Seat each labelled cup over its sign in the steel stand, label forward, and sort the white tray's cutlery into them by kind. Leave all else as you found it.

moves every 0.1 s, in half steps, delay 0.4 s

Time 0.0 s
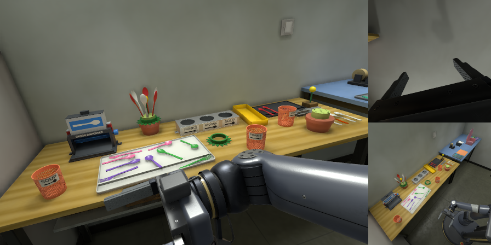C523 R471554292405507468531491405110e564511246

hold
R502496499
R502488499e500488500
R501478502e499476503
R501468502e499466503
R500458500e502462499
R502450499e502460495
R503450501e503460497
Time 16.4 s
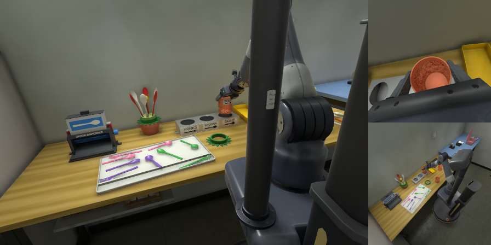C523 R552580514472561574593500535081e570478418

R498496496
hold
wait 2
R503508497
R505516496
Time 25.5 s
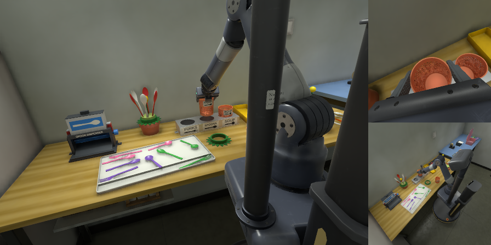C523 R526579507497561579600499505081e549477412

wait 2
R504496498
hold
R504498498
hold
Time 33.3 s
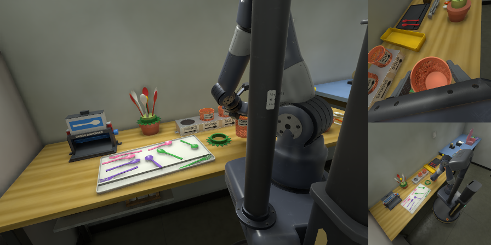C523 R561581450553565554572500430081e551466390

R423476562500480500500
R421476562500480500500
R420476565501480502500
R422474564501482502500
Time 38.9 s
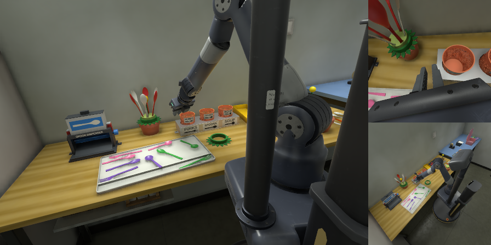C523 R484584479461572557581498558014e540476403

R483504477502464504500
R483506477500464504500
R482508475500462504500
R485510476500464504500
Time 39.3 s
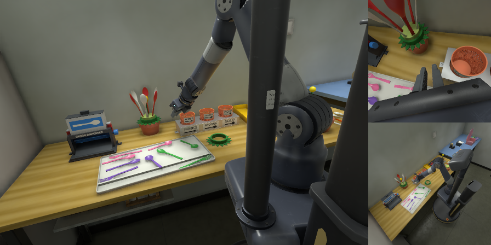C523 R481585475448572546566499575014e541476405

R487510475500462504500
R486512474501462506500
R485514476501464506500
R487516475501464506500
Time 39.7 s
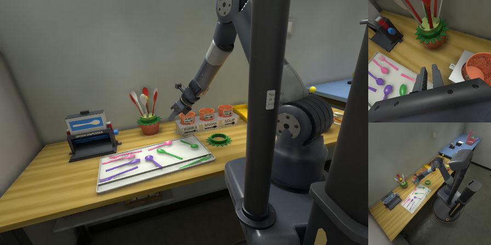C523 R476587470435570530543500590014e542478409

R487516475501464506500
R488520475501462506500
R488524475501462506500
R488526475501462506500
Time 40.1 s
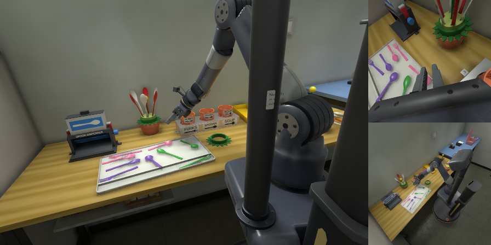C523 R473590465427567511516501599014e541483415

R488528475501464506500
R491530476500468504500
R493530479499472503500
R494524483501476502500
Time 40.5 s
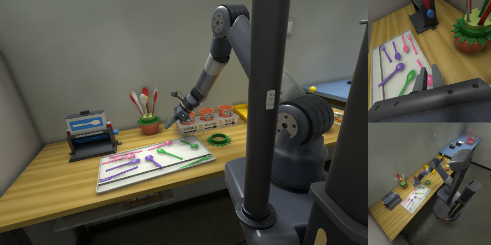C523 R470595459424564489487501599014e538490422

R496520486501482502500
R499510492501490502500
hold
R502498499500500500500
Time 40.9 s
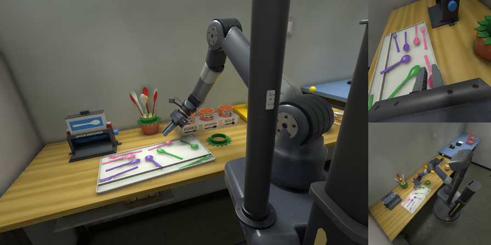C523 R467602455427562471464501593014e535498427

hold
hold
R498504496
R493514494
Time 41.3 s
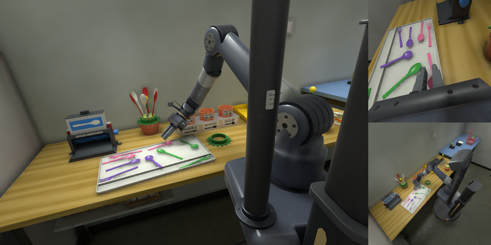C523 R467604453428561467458500591014e534500428

R490526493
R490532493500500500497
R493528494
R498520496500500500497
R502510499
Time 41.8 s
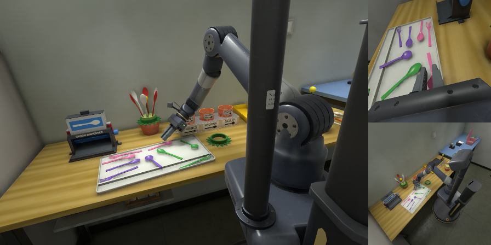C523 R465606453428561467458500591014e532503429

hold
hold
hold
hold
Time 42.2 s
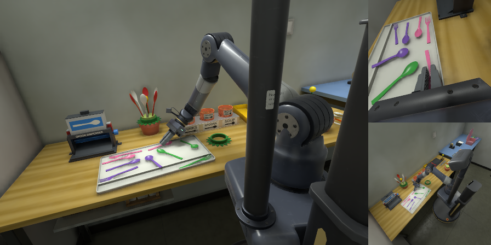C523 R464611452428561466458501591008e531506430

R502504499
R504492498501502497500
R507480501503504497500
R517460508505512498500
R531450515507524497500
R541452518508532499500
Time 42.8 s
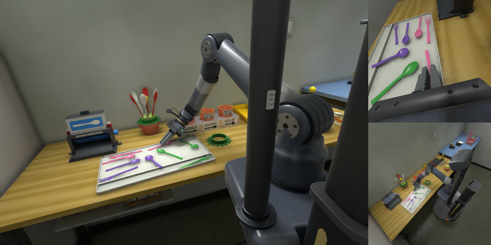C523 R464612452428561466458501591007e531506430

R547460520511536499500
R549464521510536498500
R549466521511536495500
R552468522513534494500
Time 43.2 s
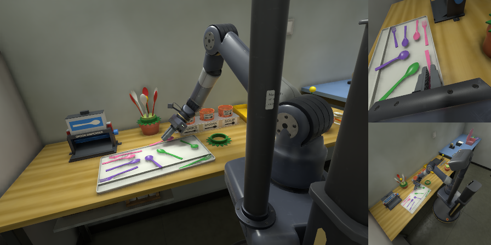C523 R469603454426564479470498595007e537494425

R554470522513534494500
R556470523512536492500
R556470523513534490500
R556472523513534490500
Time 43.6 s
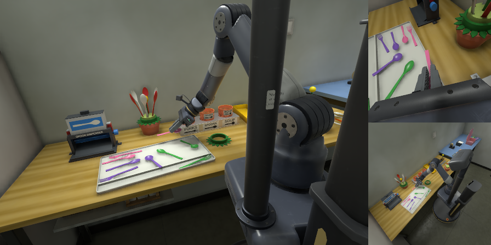C523 R479596459425566505497490599007e544483417

R558472522512534488500
R563472522509534487500
R565470523507534486500
R567470522507534486500
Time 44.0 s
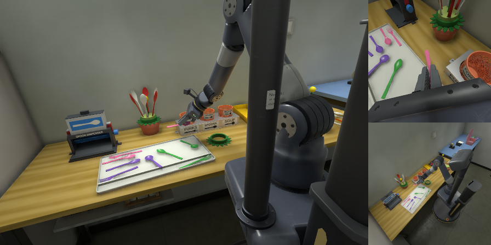C523 R491590465434569530522479595007e549475408

R565472521505534487500
R554478517501528488500
R541482512500520491500
R536482512501518493500
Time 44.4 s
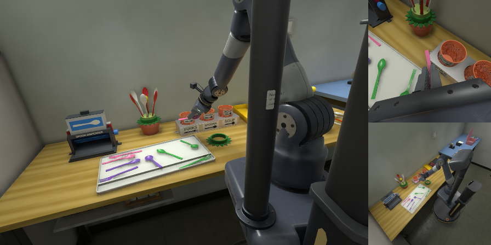C523 R505583470451572549543470585007e554469399

R537484514499520494500
R549480515497526493500
R561476518492530493500
R568474519487534495500
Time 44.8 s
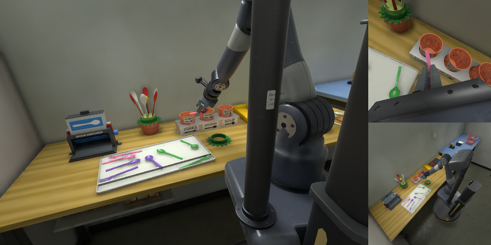C523 R516579473468574558556465575007e556466394

R566476520485534496500
R563478522484534499500
R560480521483532501500
R558480522479532503500
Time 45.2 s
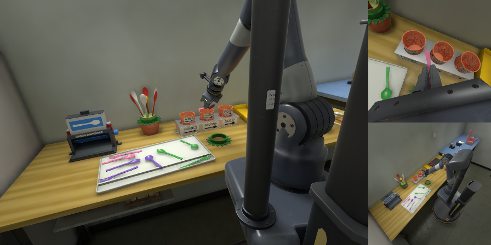C523 R527575477484578560568465564007e560465390

R556482523478530505500
R553488524477528508500
R550490528475526512500
R545494532474524514500
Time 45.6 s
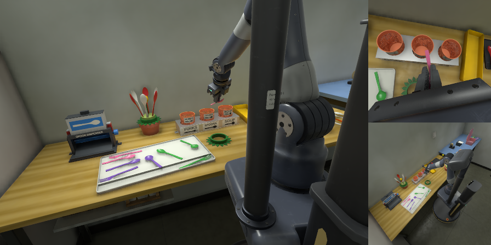C523 R540570481498586552582472549007e562465391

R539500537474520514500
R528510547475516512500
R518520553476512509500
R507522543482508504500
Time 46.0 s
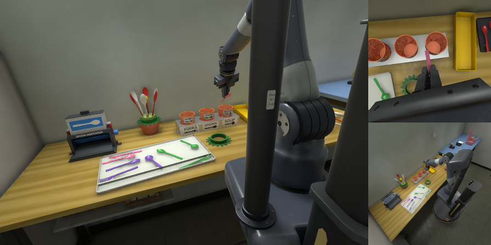C523 R551568487501594535593486535007e565467398

R500518529488504499500
R497508512
hold
hold
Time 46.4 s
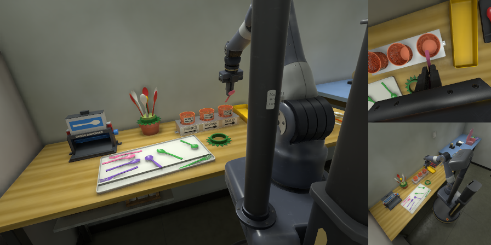C523 R557571497496599516597500526007e566476414

R501506502497500499500
R501518506493500499500
R498536514483500497500
R498550519476500496500
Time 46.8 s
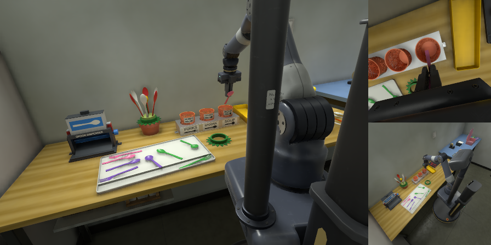C523 R556573500497599513597500525007e566478417

R497558521473498495500
R497558521475498494500
R497552517480500494500
R497542512484500494500
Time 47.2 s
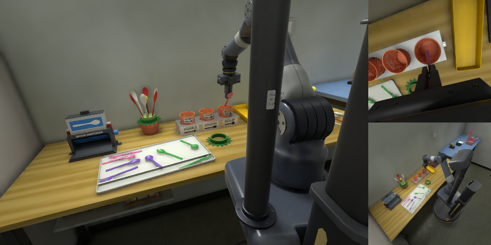C523 R556578502499600504597500525007e564486426

R500534509488500497500
R499534507490500498500
R500532504
R499522503497500499510
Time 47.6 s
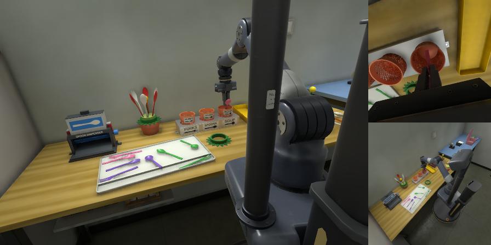C523 R555590507503599486597500525007e562501438

R501510502
R500506500
hold
R502496499
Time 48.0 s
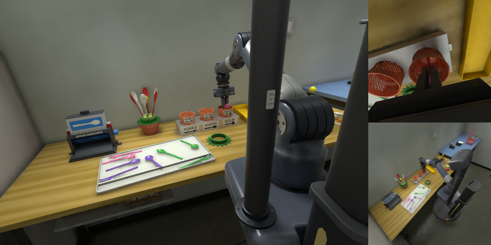C523 R554597509505598480597500525009e561509443

R501484502503500501500
R499470503505500502500
R495444502512498503500
R486424502518496505500
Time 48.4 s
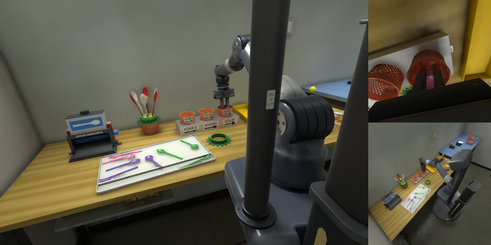C523 R554599509505598479597500525017e561509443

R465424490521488508500
R441436476523480507500
R423458461523474507500
R414480451521470508500
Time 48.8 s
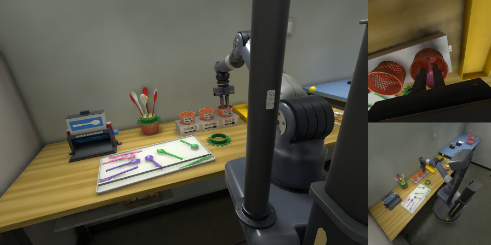C523 R554592510504599484597500526017e561504440

R412492446518468510500
R409498445518468511500
R409502445517468512500
R408506443515468513500
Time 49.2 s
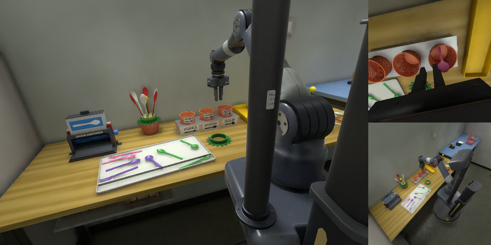C523 R539579504499600503591500541017e556486425

R408510443515468513500
R408514443516468515500
R405516442514468516500
R407518441512468517500
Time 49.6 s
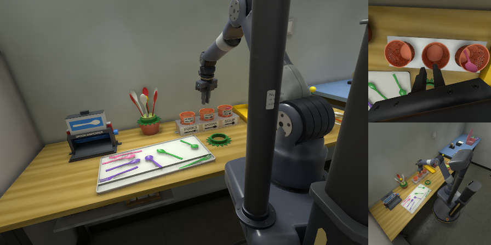C523 R519579492489598514578500562017e551479414

R410522442510468517500
R407524441511468519500
R408524443510470517500
R406526439508468518500
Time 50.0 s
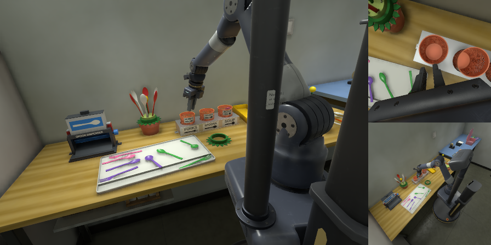C523 R498583480474594520561500579017e546476408

R406524439507468521500
R408524439505468522500
R407524437505466520500
R408524439505466520500
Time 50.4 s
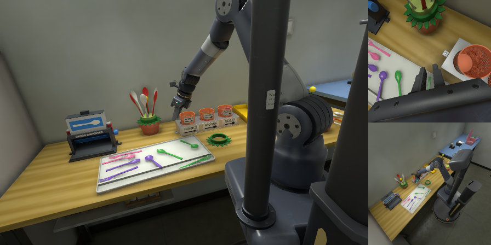C523 R478588467457588519540500591017e538478407

R408524439503468521500
R407522437501468522500
R407522435499468522500
R410522438497468523500
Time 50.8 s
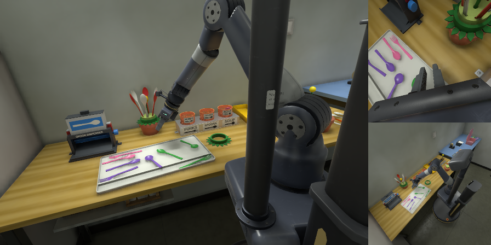C523 R457594454441580510517500599017e529484407

R420520444498470519500
R429516451497474517500
R448510462497480512500
R465508472498486510500
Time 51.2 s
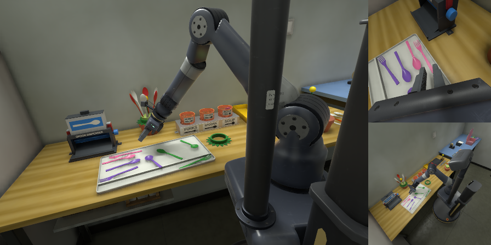C523 R437600440429570495493500600017e517494408

R484502485
R496500495
hold
hold
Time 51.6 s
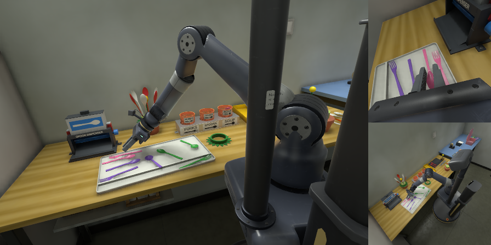C523 R423603431424562481476500597017e510502409

R498506496
R493516494
R489528494500498500500
R489534494500498500497
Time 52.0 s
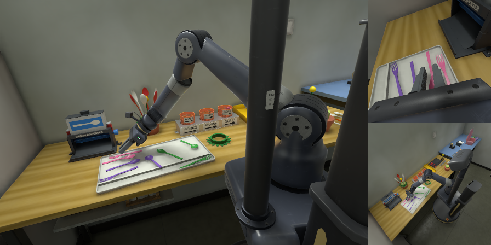C523 R422604430423561480474500597017e510503409

R493532494
R498522496501500502497
R502510499
R502504499500500500497
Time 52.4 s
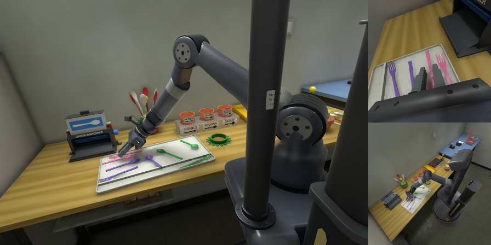C523 R419609429424561479473500596015e507507410

R502500499
hold
R502500499500500500497
hold
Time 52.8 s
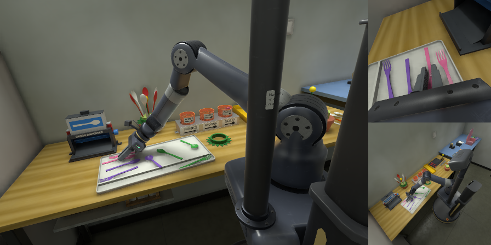C523 R419613428423561479473500596008e506510410

hold
R502498499
R502488499
R507474501501502497500
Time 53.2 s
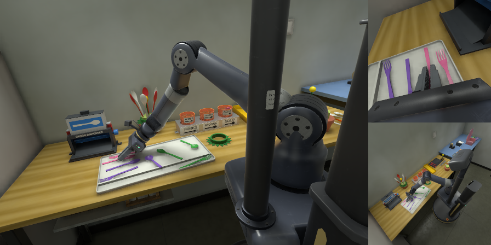C523 R419613428423561479473500596007e506510410

R527458512503512492500
R550448523503520488500
R571446531500528487500
R583456537500532487500
R588460539500536487500
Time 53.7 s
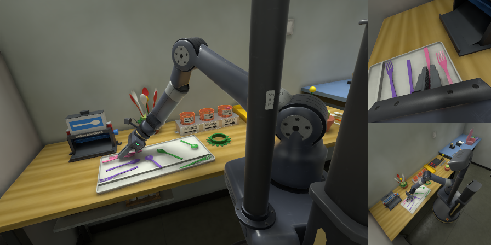C523 R421608429424563482477500597007e508505409

R587464537500536487500
R590466538500536487500
R590468538499534487500
R591470540497534488500
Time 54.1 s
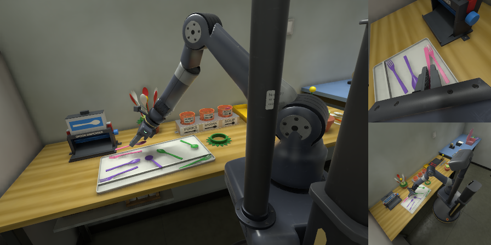C523 R438598437429570500500501600007e519489405

R590472538497536488500
R591472535495536489500
R591472535495536489500
R591474535494536487500
